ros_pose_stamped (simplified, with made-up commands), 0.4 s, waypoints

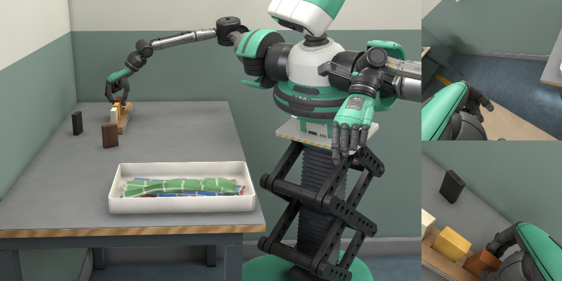R 293 -700 874, 0 0 -100, 71 -71 0, 13, tips 15 30 124, 24 58 125, 7 58 125, -10 42 56, -22 42 51. L 443 290 955, 1 -1 -100, -98 -19 0, 30, tips 15 -16 124, 15 -78 126, 6 -44 74, -10 -40 66, -21 -39 59. Base. Camera 1413 765 1352, -70 -63 -33, -67 75 0
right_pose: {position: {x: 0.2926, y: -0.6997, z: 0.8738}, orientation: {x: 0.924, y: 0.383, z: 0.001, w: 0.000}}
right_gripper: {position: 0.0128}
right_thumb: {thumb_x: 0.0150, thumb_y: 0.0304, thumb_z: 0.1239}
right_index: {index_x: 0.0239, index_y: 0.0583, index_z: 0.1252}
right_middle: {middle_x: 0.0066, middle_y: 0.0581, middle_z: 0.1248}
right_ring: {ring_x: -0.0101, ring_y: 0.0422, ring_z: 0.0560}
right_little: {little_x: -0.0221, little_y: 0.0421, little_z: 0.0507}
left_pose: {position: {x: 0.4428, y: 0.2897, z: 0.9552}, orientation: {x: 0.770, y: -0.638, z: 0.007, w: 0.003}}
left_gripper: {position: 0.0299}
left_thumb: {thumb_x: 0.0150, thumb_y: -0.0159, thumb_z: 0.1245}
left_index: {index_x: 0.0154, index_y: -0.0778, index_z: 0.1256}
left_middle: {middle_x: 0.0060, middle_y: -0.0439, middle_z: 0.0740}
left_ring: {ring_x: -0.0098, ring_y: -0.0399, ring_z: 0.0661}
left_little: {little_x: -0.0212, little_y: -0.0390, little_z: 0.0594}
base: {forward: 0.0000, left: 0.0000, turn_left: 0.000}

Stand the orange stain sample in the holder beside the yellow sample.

right_pose: {position: {x: 0.2922, y: -0.6995, z: 0.8662}, orientation: {x: 0.924, y: 0.383, z: 0.001, w: 0.000}}
right_gripper: {position: 0.0005}
right_thumb: {thumb_x: 0.0163, thumb_y: 0.0487, thumb_z: 0.1177}
right_index: {index_x: 0.0223, index_y: 0.0489, index_z: 0.1214}
right_middle: {middle_x: 0.0058, middle_y: 0.0490, middle_z: 0.1207}
right_ring: {ring_x: -0.0106, ring_y: 0.0417, ring_z: 0.0567}
right_little: {little_x: -0.0217, little_y: 0.0422, little_z: 0.0506}
left_pose: {position: {x: 0.4429, y: 0.2898, z: 0.9551}, orientation: {x: 0.770, y: -0.638, z: 0.007, w: 0.004}}
left_gripper: {position: 0.0301}
left_thumb: {thumb_x: 0.0150, thumb_y: -0.0157, thumb_z: 0.1249}
left_middle: {middle_x: 0.0061, middle_y: -0.0439, middle_z: 0.0744}
left_ring: {ring_x: -0.0099, ring_y: -0.0399, ring_z: 0.0656}
left_little: {little_x: -0.0209, little_y: -0.0389, little_z: 0.0594}
